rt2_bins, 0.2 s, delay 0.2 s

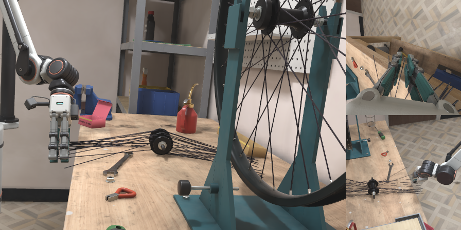R 561 -29 -3, 45 -39 -81, -53 61 -59, 15. Camera 1303 -673 275, -52 84 -15, 84 54 10

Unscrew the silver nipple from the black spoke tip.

0 128 127 126 153 157 136 212
